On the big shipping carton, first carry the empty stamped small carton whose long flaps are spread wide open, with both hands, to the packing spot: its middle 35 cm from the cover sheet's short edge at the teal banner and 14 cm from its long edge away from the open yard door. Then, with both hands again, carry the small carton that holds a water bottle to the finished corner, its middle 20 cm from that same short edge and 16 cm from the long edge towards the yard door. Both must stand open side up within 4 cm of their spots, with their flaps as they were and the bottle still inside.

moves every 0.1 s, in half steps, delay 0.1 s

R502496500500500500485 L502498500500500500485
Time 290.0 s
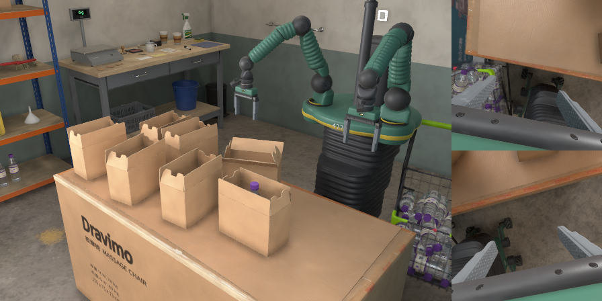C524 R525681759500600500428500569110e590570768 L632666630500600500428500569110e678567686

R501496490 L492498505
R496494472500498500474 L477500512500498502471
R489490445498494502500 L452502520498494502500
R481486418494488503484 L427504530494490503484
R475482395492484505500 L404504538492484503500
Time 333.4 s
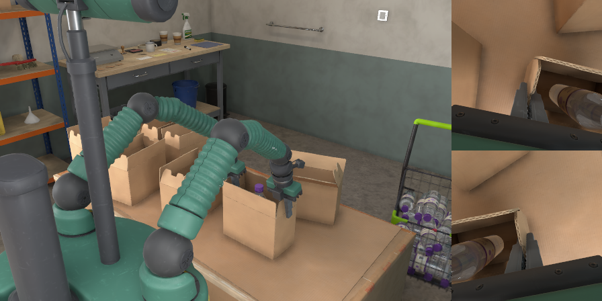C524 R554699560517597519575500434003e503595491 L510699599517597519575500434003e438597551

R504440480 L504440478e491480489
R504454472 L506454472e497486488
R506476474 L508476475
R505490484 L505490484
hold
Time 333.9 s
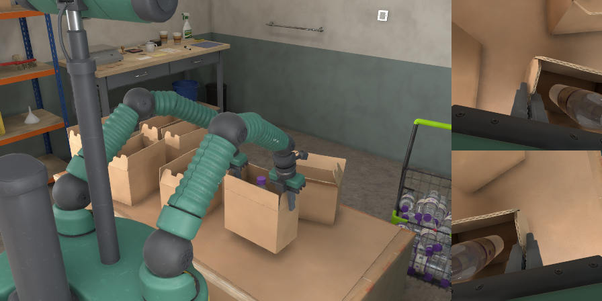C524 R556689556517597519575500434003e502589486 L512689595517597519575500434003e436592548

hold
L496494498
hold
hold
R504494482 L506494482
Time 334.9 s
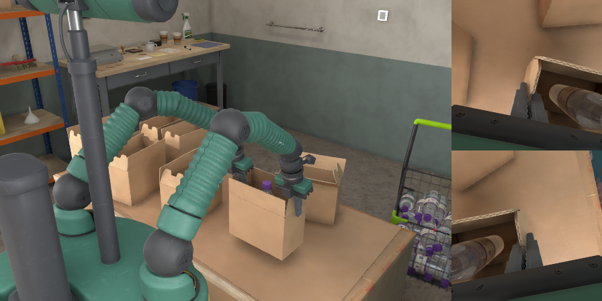C524 R560689545517597520575500434003e503585479 L516689584517597519575500434003e439590542

R542498391 L544498391
R539504395 L541502395
R534512409 L534512409
R526520426 L527522424
R517530447 L518530449
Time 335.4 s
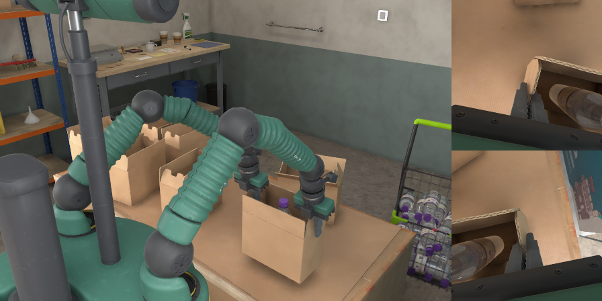C524 R571691519517596520575500434003e508580466 L527690557517597519575500434003e446589530

R507534468 L509534471
R501528486 L503528488
R496520496 L496520496
L496506500
L496498500502500498500
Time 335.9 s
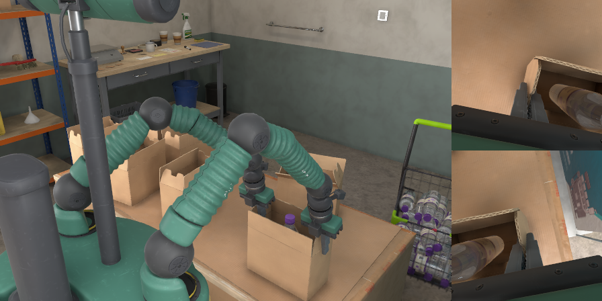C524 R575699511517596520575500434003e513582464 L530699550517597519575500434003e451593528

R496498500
hold
hold
R496500500500500502515 L498500500500500500515
hold
L498498500
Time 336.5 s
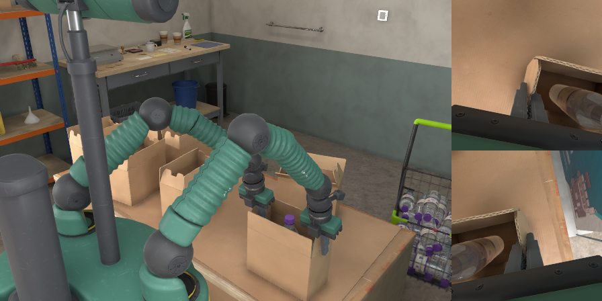C524 R574700511517596520575500434011e513582464 L530699550517597519575500434008e452593527

hold
R498474500 L496474500e494494505
R496436500 L498438498e482480502
R490414505 L503416494e480476496
R481422512 L509422489e489484491
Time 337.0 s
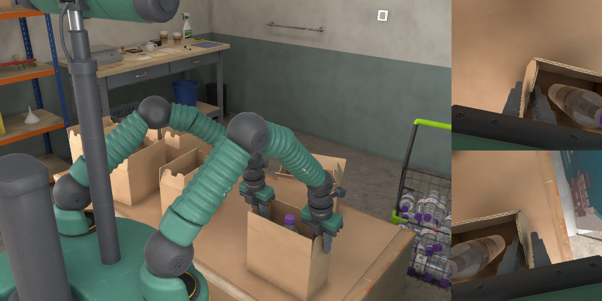C524 R575695511517597520575501434018e511580463 L531695549517597519575500434018e450591528

R481440512 L509440487e495492492
R490456503 L503456492e494492495
R495454494 L492452495
R493438489 L489438493
R485420485500500500512 L483420486500500500512
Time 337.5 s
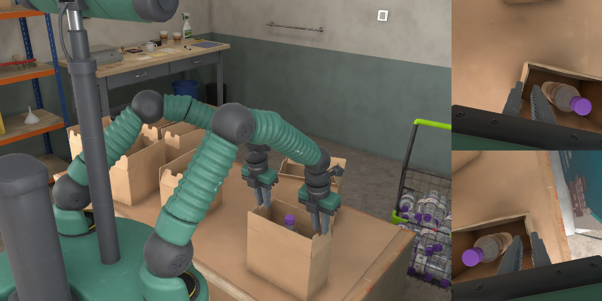C524 R572679512517597520575501434018e503574460 L532679547517597519575500434018e446587526

R479408482 L480408480
R480410480498500500537 L480412480500500500531
R483424483 L483426483
R489444489500500500526 L487446489500500500526
R493464493 L491464493
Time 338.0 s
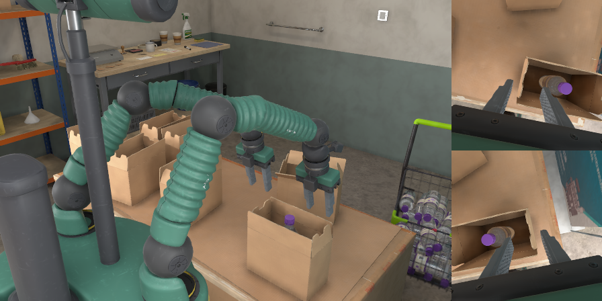C524 R568659508517597520575500434056e494569454 L528659543517597519575500434056e439579522

R494480495 L494480497
hold
L498496500
hold
hold
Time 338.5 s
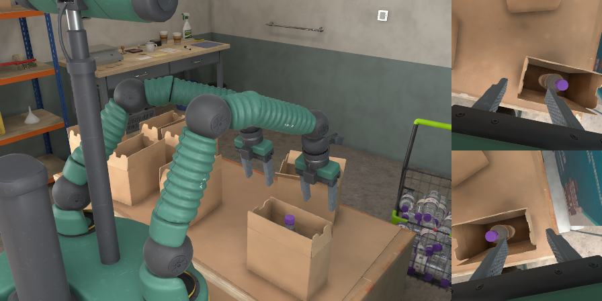C524 R567654507517596520575500434070e492568452 L527654542517597519575500434069e438578521

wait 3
L496496502
hold
hold
L496498500
hold
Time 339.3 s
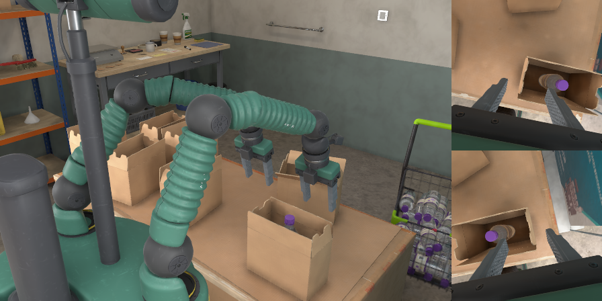C524 R567654507517597520575500434070e492568452 L527654542517597519575500434069e438578521

hold
hold
hold
hold
hold
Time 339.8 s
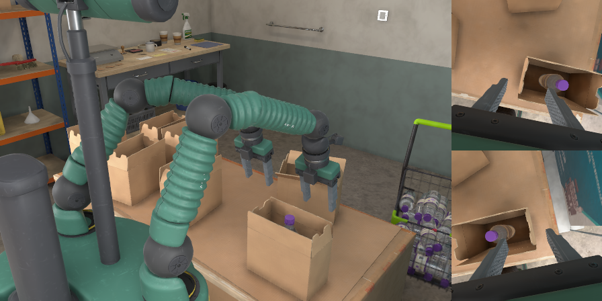C524 R567654507517597520575500434070e492568452 L527654542517597519575500434069e438578521

done
